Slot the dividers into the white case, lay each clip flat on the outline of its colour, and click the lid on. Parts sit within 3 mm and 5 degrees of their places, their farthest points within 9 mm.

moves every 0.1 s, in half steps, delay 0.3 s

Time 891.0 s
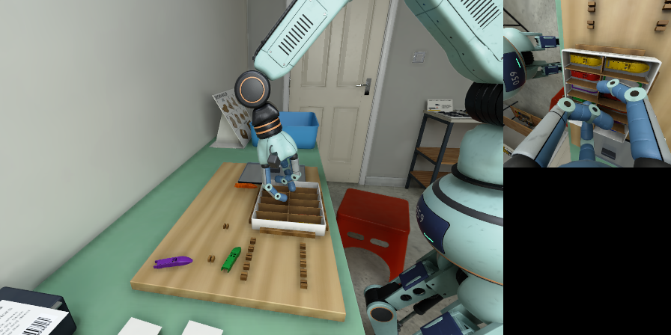C523 R519564374532595496433526569035t500527606i522513647m479512647e562447375

R432500426515568518500
R434508427512570519500
R436516427511570518500
R441530433509564518500
R448544442505556516500
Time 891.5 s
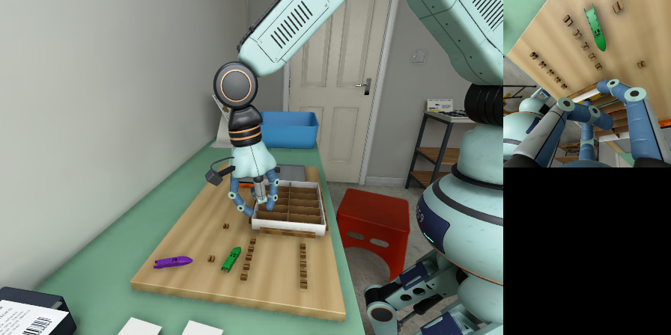C523 R499564353514599498487503599035t500527606i522513647m479512647e558452365

R463546460502536511500
R478540478500514506500
R491524490
R499508497
R502500501500500500500
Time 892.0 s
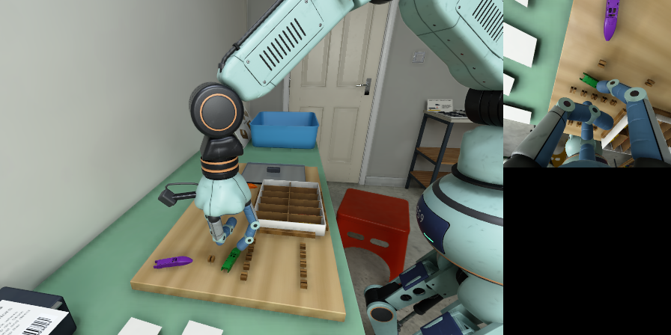C523 R486573339502600501533499594035t500527606i522513647m479512647e553460358

hold
R500502500
R499514502
R499524502500502500500
R499526502
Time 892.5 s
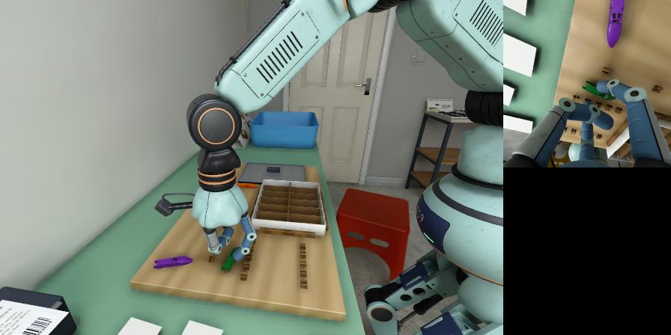C523 R485576338500600501535499594035t500527606i522513647m479512647e552463357

R500520500
R500510500
hold
hold
Ri496498501m504497501
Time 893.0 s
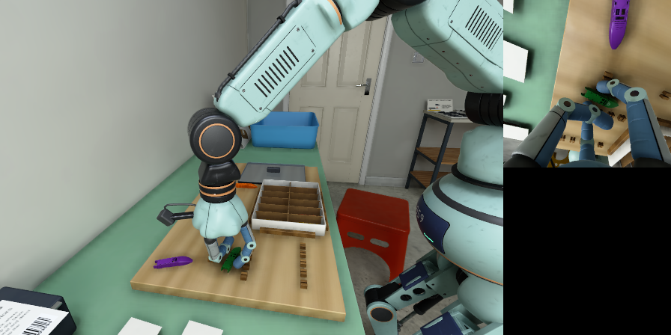C523 R485581338501600501535499593035t500527606i522513647m479512647e550465356

hold
Ri496498501
Ri496497501m504498501
Ri496497501m504498501
Ri496497501m504498501
Ri495497500m505497499
